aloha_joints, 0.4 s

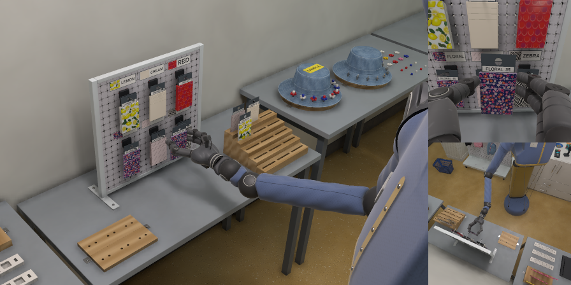R joints 0 32 -2 86 25 -11 125, 848 -709 972, 89 -46 -3, -46 -89 -7, 73, tips 0 -52 177, 15 43 178, -15 44 178. Torso joints 915. Base. Camera 221 834 2076, 26 -79 -56, -94 -34 5
[-0.004, 0.554, -0.043, 1.493, 0.438, -0.189, 2.179, 0.48, 0.000, -0.052, 0.177, 0.015, 0.043, 0.178, -0.015, 0.044, 0.178, 0.915, 0.000, 0.000, 0.000]

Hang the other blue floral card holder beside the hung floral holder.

[0.092, 0.450, -0.140, 1.430, 0.523, -0.165, 2.064, 0.38, 0.000, -0.048, 0.177, 0.015, 0.041, 0.178, -0.015, 0.041, 0.178, 0.914, 0.000, 0.000, 0.000]
